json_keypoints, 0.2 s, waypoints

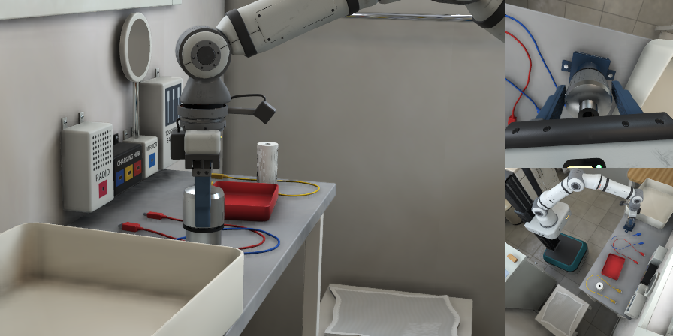R 704 214 100, -1 0 -100, -19 98 0, 68. Camera 464 1340 429, 15 -96 -23, -99 -15 2
{"arm": {"points": [705.3, 214.5, 220.1, 712.7, 171.3, 100.1, 695.8, 257.3, 100.1]}}

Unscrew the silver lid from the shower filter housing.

{"arm": {"points": [704.8, 214.9, 220.2, 689.9, 172.6, 100.6, 717.7, 255.7, 99.8]}}
